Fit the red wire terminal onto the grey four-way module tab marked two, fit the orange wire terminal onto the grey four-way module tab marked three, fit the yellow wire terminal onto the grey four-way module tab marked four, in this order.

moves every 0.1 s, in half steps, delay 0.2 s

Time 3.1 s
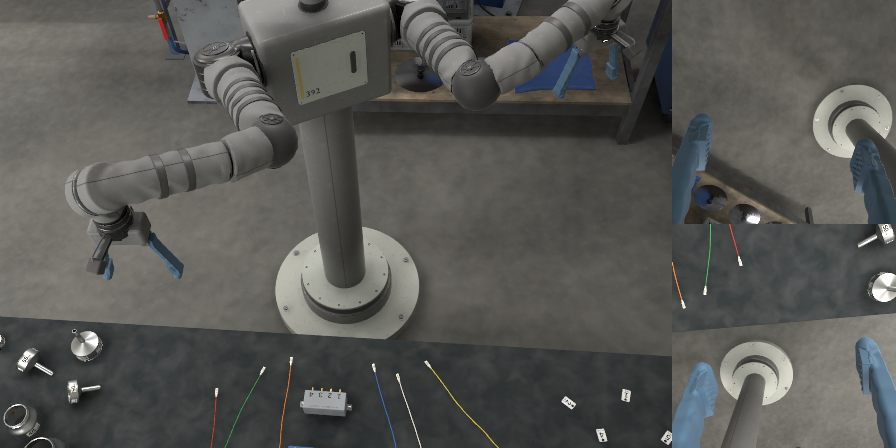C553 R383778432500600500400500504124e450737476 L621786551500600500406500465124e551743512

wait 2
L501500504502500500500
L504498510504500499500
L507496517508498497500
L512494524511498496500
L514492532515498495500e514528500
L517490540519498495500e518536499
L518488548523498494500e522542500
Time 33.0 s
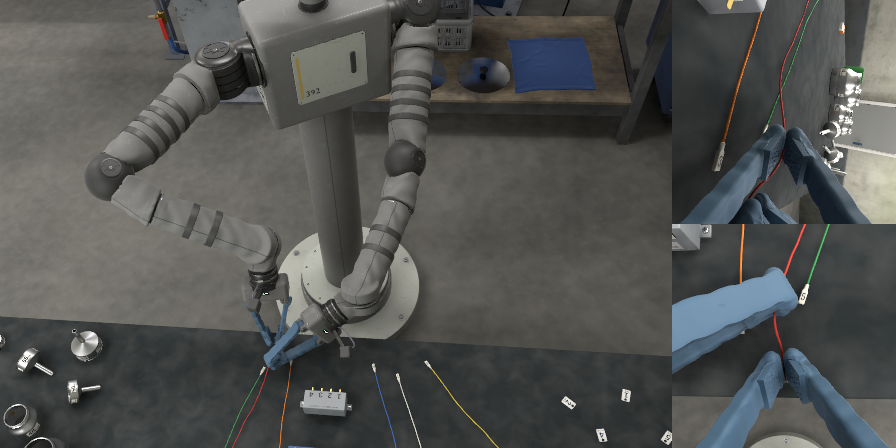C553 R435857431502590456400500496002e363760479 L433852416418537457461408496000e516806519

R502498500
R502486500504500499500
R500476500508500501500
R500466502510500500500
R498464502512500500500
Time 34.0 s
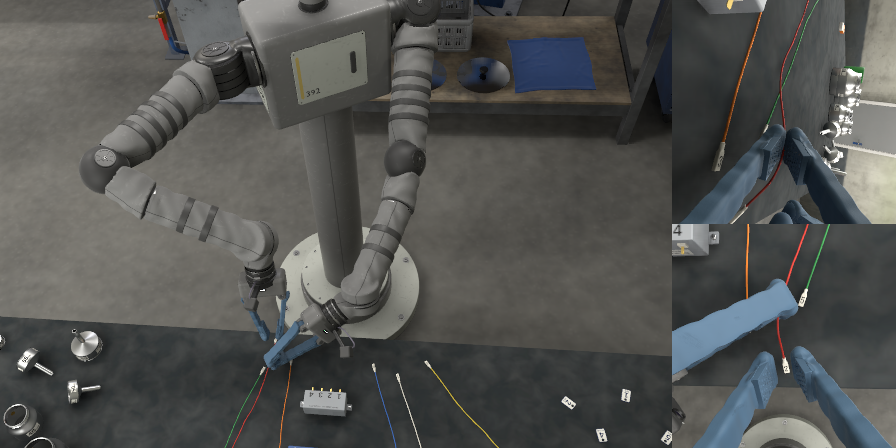C553 R435849432502594465400500495014e362754480 L433852416418537457461408496000e516806519

hold
hold
hold
R500530490508496501496
R502556479514494500500
R502560477514494500500
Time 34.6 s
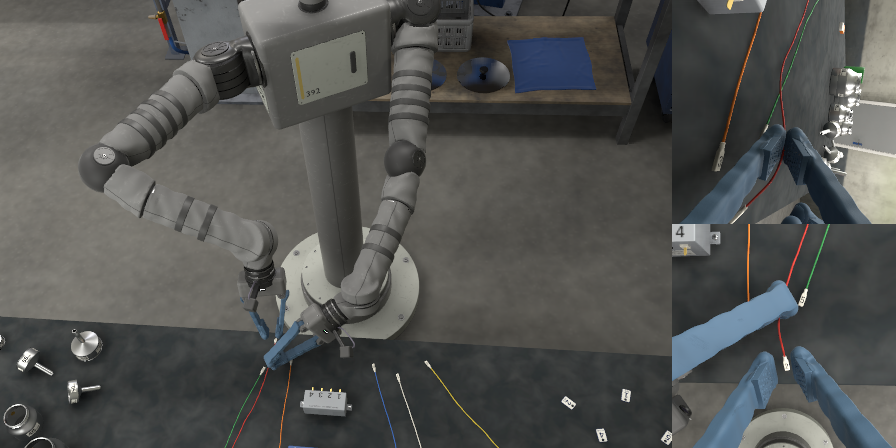C553 R435848432502594466400500495014e362754480 L433852416418537457461408496000e516806519

R504542485
R501522492
R501514496
hold
hold
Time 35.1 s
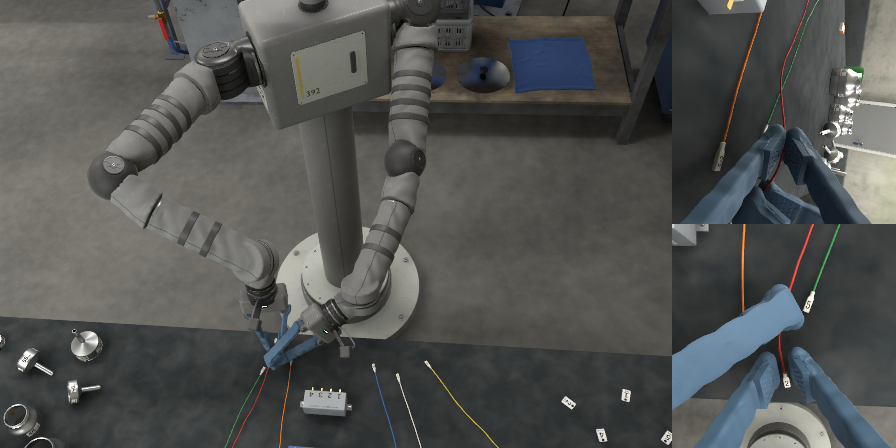C553 R435857429503596473400501493010e366757478 L433852416418537457461408496000e516806519

R500502500
R500502500500500500490
hold
hold
hold
hold
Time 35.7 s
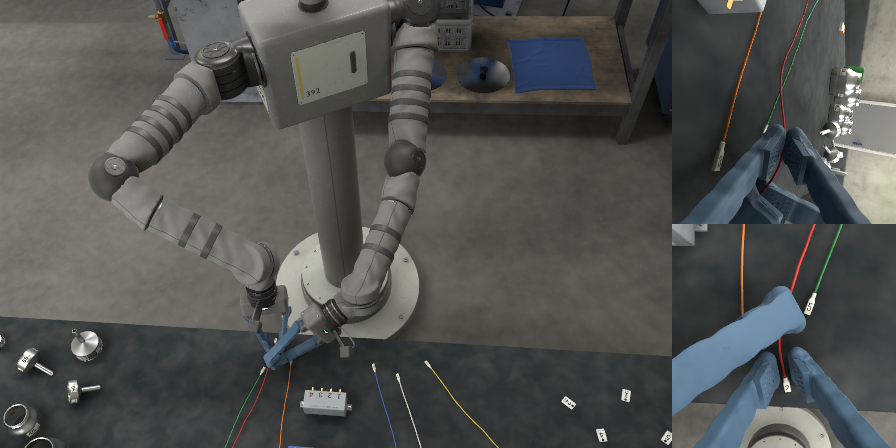C553 R436858428503596473400501492003e366758477 L433852416418537457461408496000e516806519

hold
L500500500500500500524
hold
hold
hold
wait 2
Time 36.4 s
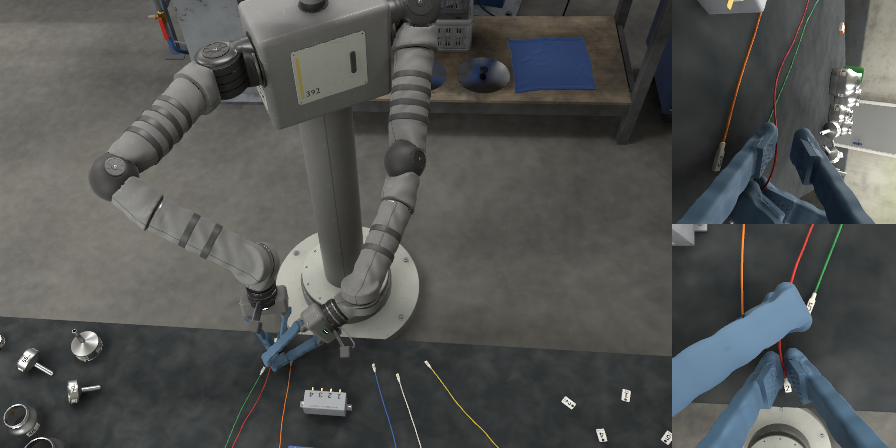C553 R436858428503596473400501493002e366758477 L433852416418537457461408496024e516806519

L511496504e533508500
L531486515
L545482523
L547482524
R500492500 L549482524500500500500
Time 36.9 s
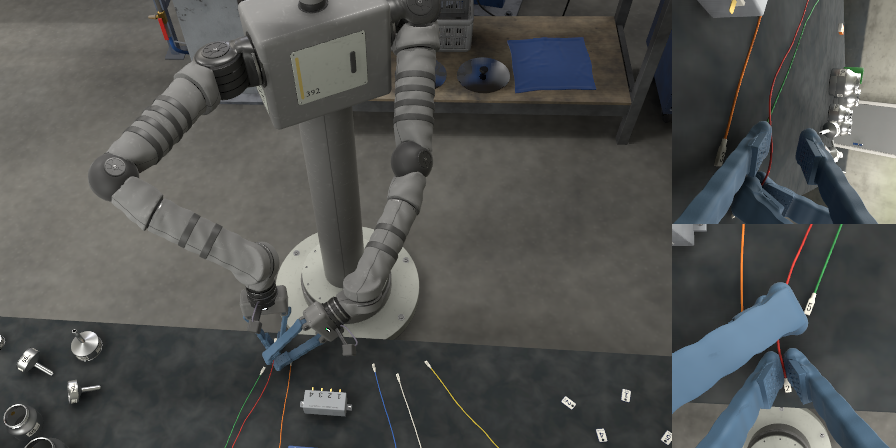C553 R436858428503596473400501492002e366758477 L437850417418537457460408496024e524808520

R502478500 L563480522
R511462496504512499500 L584478518500498500500
R521450492506534499500 L606476514500496502500
R529448489512558498500 L621478507500494502500e606500526
R530458489514576498500 L628480502500494502500
